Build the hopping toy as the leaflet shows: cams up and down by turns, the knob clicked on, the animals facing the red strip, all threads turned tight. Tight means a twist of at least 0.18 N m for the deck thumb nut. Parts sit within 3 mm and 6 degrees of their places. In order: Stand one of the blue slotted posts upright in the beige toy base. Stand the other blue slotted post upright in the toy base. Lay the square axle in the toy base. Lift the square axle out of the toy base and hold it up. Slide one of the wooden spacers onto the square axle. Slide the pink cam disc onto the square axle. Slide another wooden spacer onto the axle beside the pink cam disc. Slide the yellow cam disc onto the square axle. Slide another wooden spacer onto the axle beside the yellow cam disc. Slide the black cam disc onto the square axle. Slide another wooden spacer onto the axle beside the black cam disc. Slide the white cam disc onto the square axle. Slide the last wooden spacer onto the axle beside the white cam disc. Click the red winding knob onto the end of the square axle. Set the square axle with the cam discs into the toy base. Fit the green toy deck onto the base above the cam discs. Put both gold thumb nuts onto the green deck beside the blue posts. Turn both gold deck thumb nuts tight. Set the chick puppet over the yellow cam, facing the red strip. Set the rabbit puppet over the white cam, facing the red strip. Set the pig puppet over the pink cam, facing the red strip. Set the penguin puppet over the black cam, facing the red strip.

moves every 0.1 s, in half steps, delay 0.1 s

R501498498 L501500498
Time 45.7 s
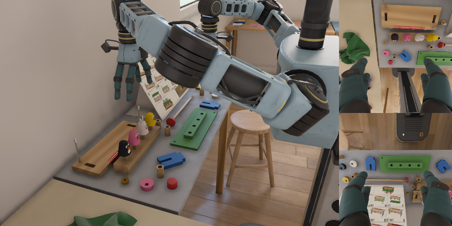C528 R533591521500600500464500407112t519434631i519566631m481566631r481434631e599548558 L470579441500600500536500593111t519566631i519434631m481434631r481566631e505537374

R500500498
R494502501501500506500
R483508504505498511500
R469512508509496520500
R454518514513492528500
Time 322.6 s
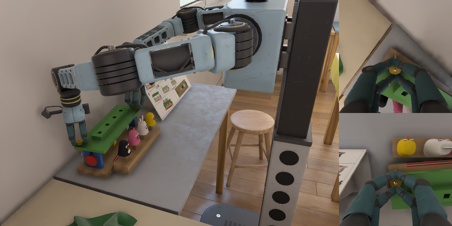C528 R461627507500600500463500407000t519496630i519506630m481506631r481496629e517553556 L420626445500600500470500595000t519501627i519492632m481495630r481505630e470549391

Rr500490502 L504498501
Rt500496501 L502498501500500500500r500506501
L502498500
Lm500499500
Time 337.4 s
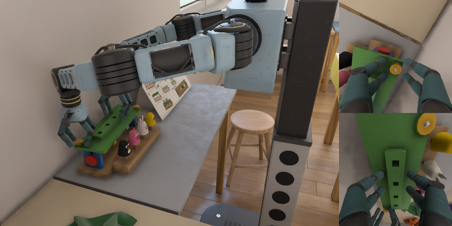C528 R443624487494597477596500472047t519468631i519531631m481532631r481468631e512558538 L420626445500600500401500486035t519526631i519474632m481475631r481525632e470549391

R504520501 L494498508500368500500
R504522501 L489498505500370500500
R502522501 L484500500500370500500
L483502496500368500500
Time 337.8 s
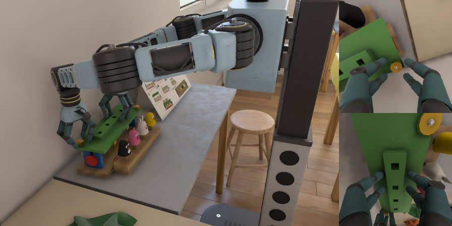C528 R443626487493597477596500472047t519467631i519530630m481532631r481468631e512558537 L419626445500600500441500419035t519526631i519474632m481474631r481525632e470549393

L485500491500368500500
Rt500501501i500502501 L488500486500376500500
Rt500501501 L493500487500412500500
Ri500501502
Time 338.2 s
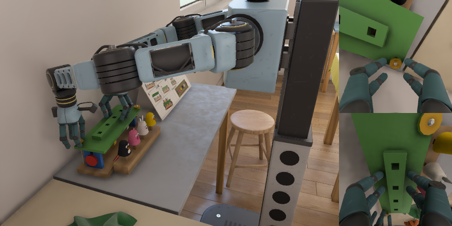C528 R443626487493597478596500472047t519468630i519531630m481532631r481468631e512558537 L416626444500600500516500401035t519526631i519474632m481474631r481525632e469550394

Rt500501501i500501502
hold
hold
hold
Rt500501501i500502502
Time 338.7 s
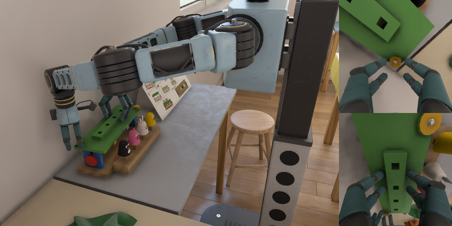C528 R443626487493597478596500472047t519468631i519531631m481532631r481468631e512558537 L416626443500600500535500406035t519526631i519474632m481474631r481525632e469550393

hold
L499500502
hold
hold
R504522501496500501500t500501501
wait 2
L498504500
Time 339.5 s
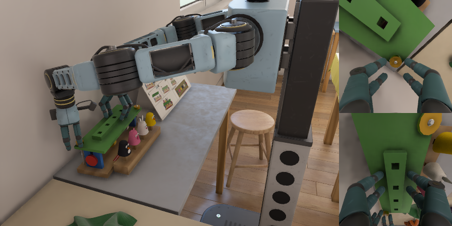C528 R443626487493597478596501471047t519468631i519531631m481532631r481468631e512558537 L415626443500600500535500406035t519526631i519474632m481474631r481525632e469550394

L498506500
L498506500
Rt500502500i500503502 Lt500494500i500507500m500506500r500493500
Lt500495499i500506498m500506499r500494498
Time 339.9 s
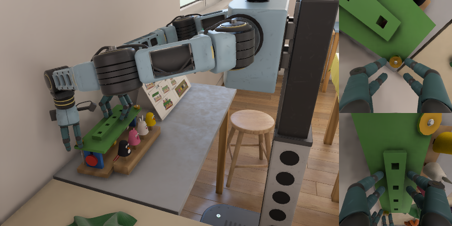C528 R443626487493597478596501471047t519468632i519531631m481532631r481468631e512558537 L415627443500600500535500406035t519526631i519474631m481474631r481525632e469550394

Lt500484494i500525490m500524491r500475490
Lt500472486i500542475m500541476r500459475
Lt500466480i500547463m500545464r500455464
Lt500468481m500533473r500468473
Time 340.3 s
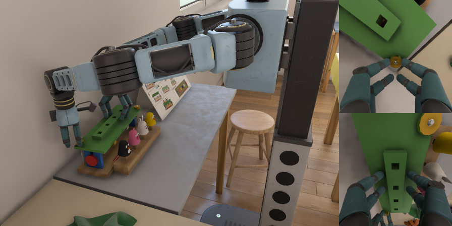C528 R443626487493597478596500471047t519468631i519531631m481532631r481468631e512558537 L415627443500600500535500406018t519517629i519483629m481494625r481505625e469550394

L499498502500504500500t500467480i500546463m500533472r500468473
L499498504500526500500
Rt500502500 L498498509500552500500
Ri500504502 L499498513500570500500e497494511
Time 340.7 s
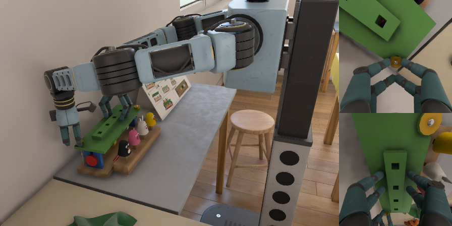C528 R443626487493597478596500472047t519468631i519531631m481532631r481468631e512558537 L415627443500600500530500405016t519517629i519484629m481495625r481504625e469550394

L500498515500578500500
Ri500504501 L501498514500580500500
Rt500502500 L501498514498576500500
L502498510498554500500
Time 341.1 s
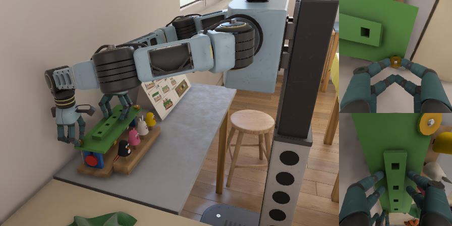C528 R443626487493597478596500472047t519468631i519531631m481532631r481468631e512558537 L415627445500600500486500401016t519517629i519484629m481495625r481504625e469550396

hold
Ri500504502
hold
hold
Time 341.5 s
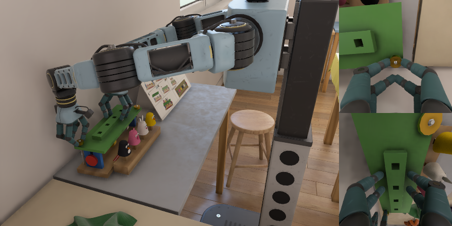C528 R443626487493597478596500472047t519468631i519531631m481532631r481468631e512558537 L415627446499600500463500407016t519517629i519484629m481495625r481504625e469550396

hold
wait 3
L503496505500536500500
L505496511500572498500
L510498514500596498500
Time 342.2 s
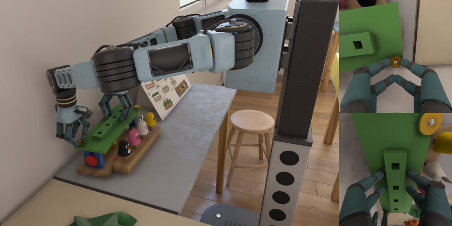C528 R443626487493597478596500472047t519468631i519531631m481532631r481468631e512558537 L415627447499600500453500411016t519516629i519483629m481495625r481504625e469550396

L512498514500602500500
L515498511500604500500
L515496509498600500500
L510498506498570500500
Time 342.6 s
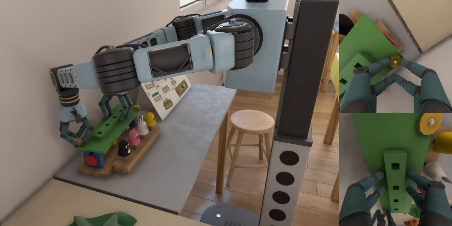C528 R443626487493597478596500472047t519468631i519531631m481532631r481468631e512558537 L417627449500600500411500455016t519516629i519483629m481495625r481504625e469550396

hold
L502496501500512500500
Ri500505502 Lt500468481i500547461
hold
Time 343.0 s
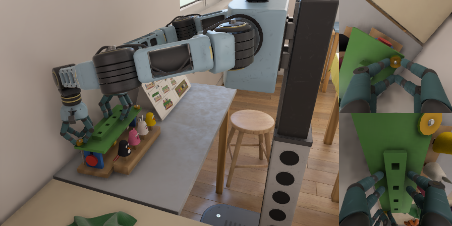C528 R443626487493597478596500472047t519468631i519531631m481532631r481468631e512558537 L418627449500600500403500477016t519516629i519483629m481495625r481504625e469550396

L500498502498506500500
L506498500498536500500
L511496501498566500500
Rt500502501 L509496502500560500500
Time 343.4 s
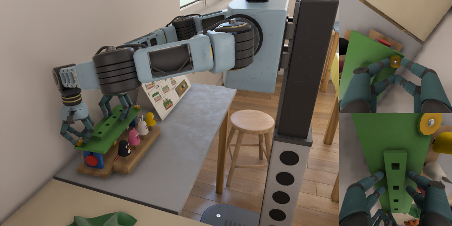C528 R443626487493597478596500472047t519468631i519531631m481532631r481468631e512558537 L419627449500600500401500488016t519516629i519483629m481495625r481504625e469550396

L504496501500534500500
hold
Ri500505502
hold
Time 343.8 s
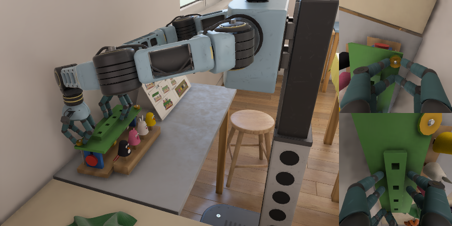C528 R443626487493597478596500471047t519469631i519531631m481532631r481468631e512558537 L420627449500600500400500509016t519516629i519483629m481495625r481504625e469550395

Lt499475487i500539474m500527480r500474481
Lt500491497i500515494m500510495r500490495
Rt500501500 Lt500501500i500499500m500499500r500501500
Lt500503500i500497500m500497500r500503500
Lt500505500i500496500m500496500r500504500
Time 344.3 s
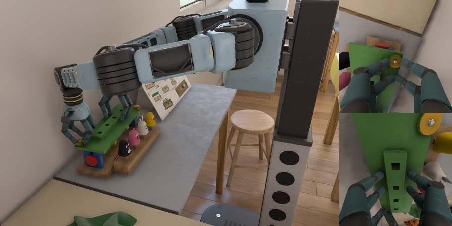C528 R443626487493597478596500472047t519469631i519531631m481532631r481468631e512558537 L420627449500600500400500509019t519517629i519482630m481493626r481505625e469550395

Lt500507501i500495500m500489503r500512503
Lt500505502i500495501m500487504r500514505
Li500497501m500488504r500514505
Ri500506502 L500502500500494500500m500491503
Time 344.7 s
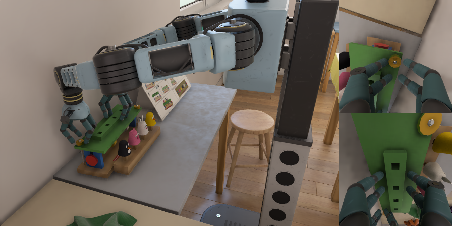C528 R443626487493597478596500472047t519468631i519531631m481532631r481468631e512558537 L420627449500600500400500509031t519524630i519476630m481484628r481515628e469550395

L494502500500456500500t500501500r500506501e496492509
L487500499500412500500m500496501
L483500496500382500500
L480500495500372500500
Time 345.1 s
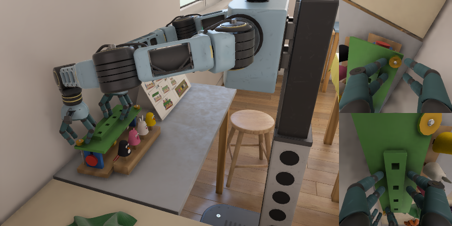C528 R443626487493597478596500472047t519468631i519531631m481532631r481468631e512558537 L419627449500600500401500486034t519525631i519475631m481476631r481524631e469549396

L483500490500368500500
L486500487500366500500
Rt500502500 L489500482500366500500
L493500481500368500500
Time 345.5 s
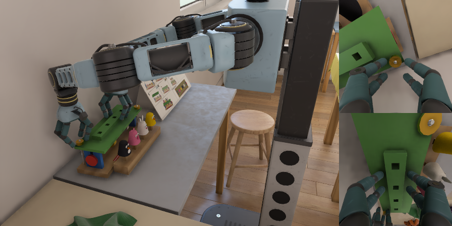C528 R443626487493597478596500472047t519468631i519531631m481532631r481468631e512558537 L416627447500600500440500420034t519526631i519475631m481475631r481525631e469550397

L497500480500368500500
Ri500506501 L499500482500374500500
L501500487500412500500
L500500494500454500500
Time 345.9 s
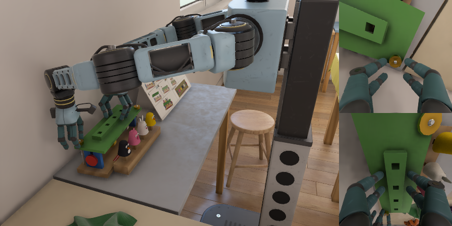C528 R443626487494597478596500472047t519468631i519531631m481532631r481468631e512558537 L415627444500600500516500401034t519526631i519475631m481475631r481525631e469550395

Ri500506502 L502500500
hold
hold
hold
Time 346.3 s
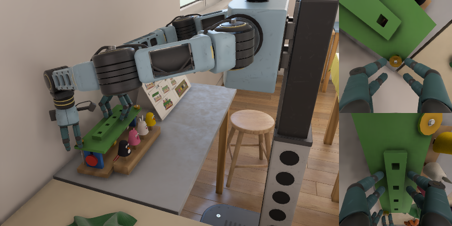C528 R443626487493597478596500472047t519469631i519531631m481532631r481468631e512558537 L415627443500600500536500407034t519526631i519475631m481475631r481525631e469550394

Rt501501500
hold
L500502502
hold
Ri500507502
Rt500502500
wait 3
L500500502500502500500t500494500i500506500m500506500r500495500
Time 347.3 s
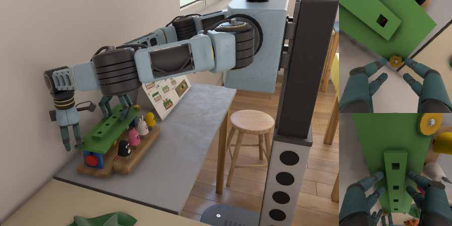C528 R443626487494597478596500472047t519468631i519531631m481532631r481468631e512558537 L415627443500600500535500406034t519526631i519475631m481475631r481525631e469550394

Lt500495500i500505499m500506499
Lt500486495i500523491m500523491r500478492
Rt500501501 Lt500474487i500541477m500538477r500462478
L502500501500504500500t500468482i500547467m500543469r500457469
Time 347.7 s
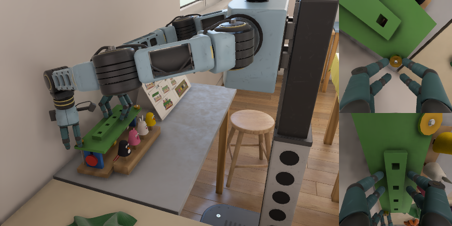C528 R443626487494597478596500472047t519469631i519531631m481532631r481468631e512558537 L415627443500600500535500406020t519519629i519482629m481489627r481512627e469550394

L501498506500526500500t499473487i500539475m500525483r500474483
L503498512500552500500t499471484i500542470m500528479r500472479
R504522501 L504498516500572498500t500469482i500545465m500531475r500468474
L506498517500580498500m500531474
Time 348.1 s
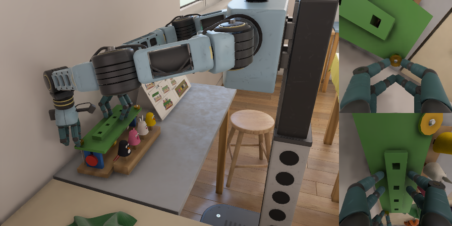C528 R443626487493597478596500472047t519469631i519532631m481532631r481468631e512558537 L414627444500600500517500401016t518516629i519484629m481496625r481505625e469550394

L506498515500582498500
L508498515500578500500e498496509
Rt500499501i500505502 L509498510500554500500
L507498504
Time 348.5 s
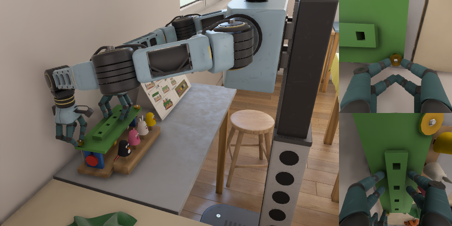C528 R443626487493597478596500472047t518470631i519533631m481532631r481468631e512558537 L414627446500600500470500405015t518516629i519485629m481496625r481505625e469550396

Rt500498501i500504502
hold
hold
L507498504498538499500
